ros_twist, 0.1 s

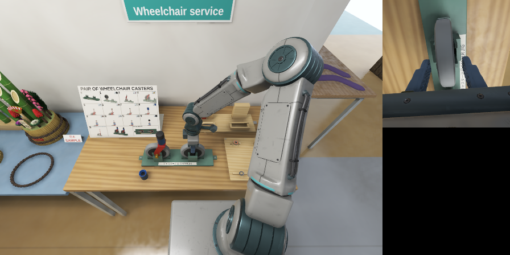R 439 142 116, 0 0 -100, -100 -1 0, 50. Base. Head 0 51. Camera 0 150 800, 63 0 -78, 0 -100 0

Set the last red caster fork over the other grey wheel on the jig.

twist: {linear: {x: 0.000, y: 0.002, z: 0.077}, angular: {x: 0.00, y: 0.00, z: 0.00}}
gripper: {position: 0.050}
cmd_vel: {linear: {x: 0.000, y: 0.000}, angular: {z: 0.00}}
head: {pan: 0.00, tilt: 0.00}
